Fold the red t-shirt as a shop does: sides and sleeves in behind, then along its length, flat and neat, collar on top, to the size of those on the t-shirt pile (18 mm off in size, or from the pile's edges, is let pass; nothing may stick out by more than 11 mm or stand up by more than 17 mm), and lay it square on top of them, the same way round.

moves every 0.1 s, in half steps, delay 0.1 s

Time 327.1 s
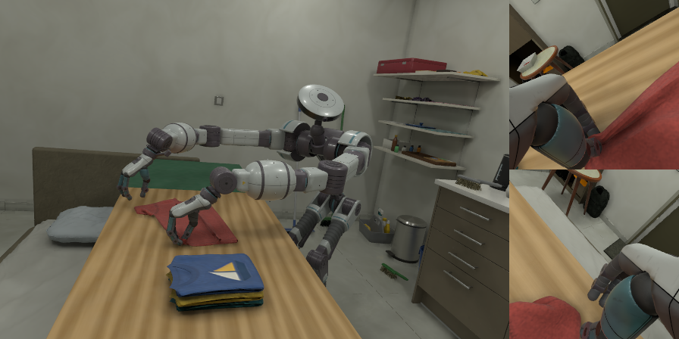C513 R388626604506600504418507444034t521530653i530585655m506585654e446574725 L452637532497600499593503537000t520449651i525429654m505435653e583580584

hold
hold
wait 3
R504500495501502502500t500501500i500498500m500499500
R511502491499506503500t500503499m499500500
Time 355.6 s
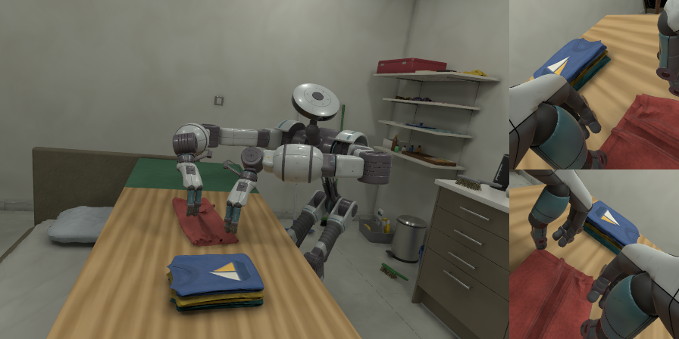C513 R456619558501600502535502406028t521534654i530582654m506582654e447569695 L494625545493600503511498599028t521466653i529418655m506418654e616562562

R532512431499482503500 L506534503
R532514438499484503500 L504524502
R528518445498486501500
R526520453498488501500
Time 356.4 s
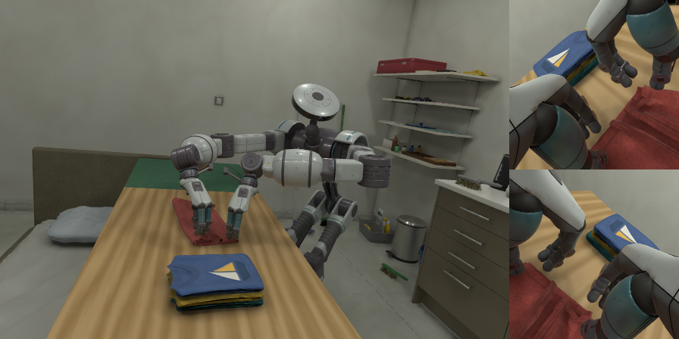C513 R466628536500600502551502414028t521534654i530582654m506582654e469575666 L495630545494600503508498600028t521466653i529418655m506418654e616565562

R502512495498500501500
hold
hold
hold
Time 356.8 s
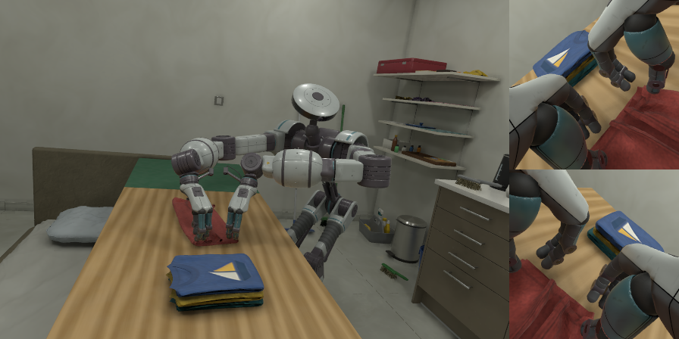C513 R467630535499600502551502414028t521534654i530582654m506582654e471577664 L495630545494600503508498600028t521466653i529418655m506418654e616565562

hold
L499502498
hold
hold
hold
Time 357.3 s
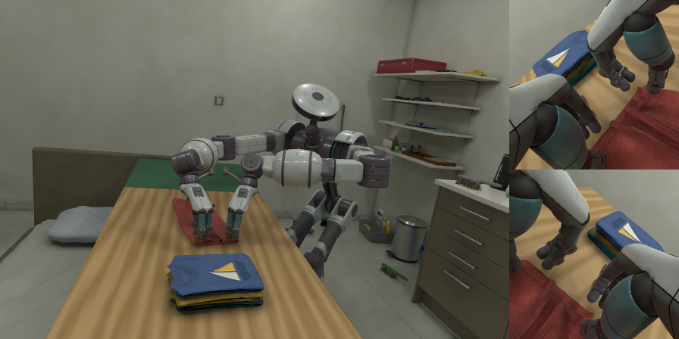C513 R467631535499600502551502414028t521534654i530582654m506582654e471577664 L495630545494600503508498600028t521466653i529418655m506418654e616565562

R500504500 L502506499
R500510500e498498501 L502512499
R501518502 L500516500
R499520503 L500518500
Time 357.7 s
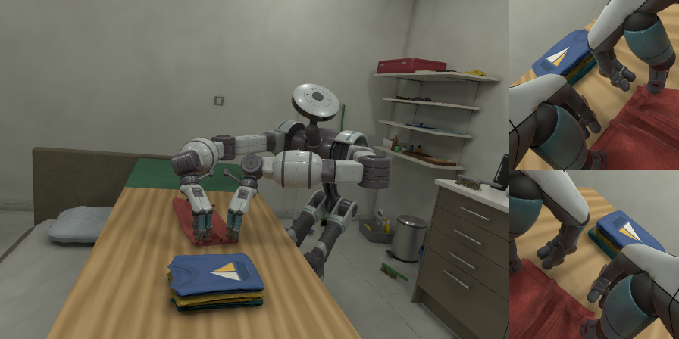C513 R467632535499600502551502414028t521534654i530582654m506582654e471577664 L495632545494600503508498600028t521466653i529418655m506418654e616565562

R499520503 L498520501e500504500
R498520501 L501522502e500502500
R500518500 L500518500
R501516502 L502514499
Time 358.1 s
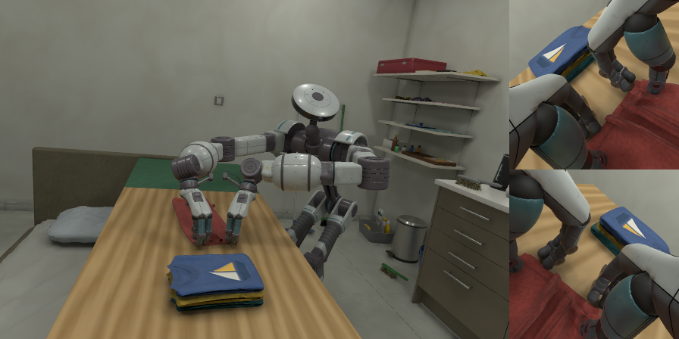C513 R467636535499600501551502414028t521534654i530582654m506582654e470579665 L495636545494600503509498600028t522466653i529418655m506418654e616566562

L500510500
hold
Rt501500500
Lt499501501
Rt501503500i500499500m500499500 Lt500500501i500503500m500501501
R497508499t501506500i500496500m500495500 L500510500t500496500i500506499m500504500
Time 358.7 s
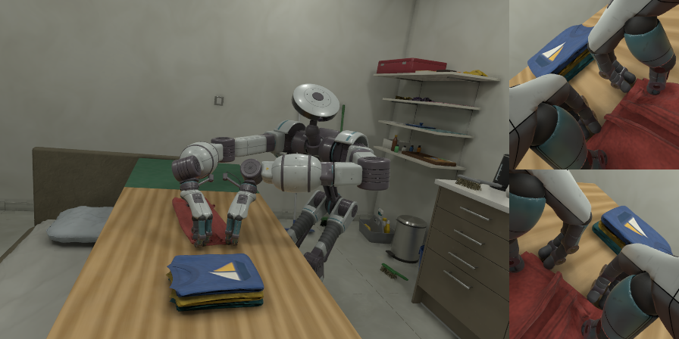C513 R467637535499600502551502414027t520534653i530582654m506582654e470579665 L495636545493600503509498600027t522466653i529418655m506418654e616567562

R497508502 L501510502t500495500i500506500m500505500
R497508502t501506500i500496500m500495500 L502510503498500501500t500495500i500506500m500505500
R496508505t501506500i500496500m500495500 L502510503t500496500i500505500m500505500
R496508505499500498500t501506500i500496500m500495500 L500512504497500499500t500495500i500506500m500505500
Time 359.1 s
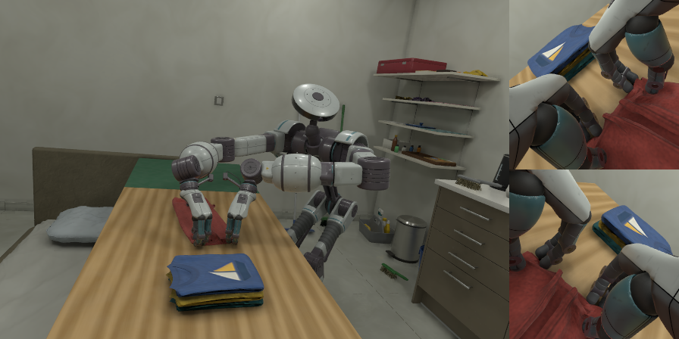C513 R467636536499600502551502414019t521538654i530578654m506577654e470579666 L495636546493600503509498600018t521462653i529425655m506423655e616567562

R496508505t501506500i500495500m500495500 L500512504t500495500i500506500m500505500
R496508505t501506500i500495500m500495500 L501512506t500495500i500506500m500505500
R495510503499500498500t501506500i500495500m500495500 L500512504497500499500t500495500i500507500m500506500
R497510502t501507500i500495500m500494500 L500512504t499495500i500508499m500506500
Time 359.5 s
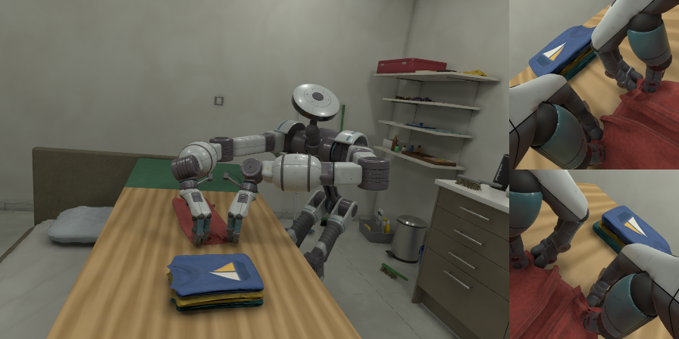C513 R466636537499600501551501414007t521544654i530573655m506571655e468580667 L495636547493600502509499600007t522457653i529431655m506428655e616567562

R497510502497500499500i500494500m500494500 Lt499495500i500508498m500506499
Rt501502499i500493499m500494499 L501512502t499494500m500507499
Ri500492499m500493499 Lt499499499i500504499m500507499
Rt501512497i499492497m500496498 L500514500t500491497i500509497m500504498
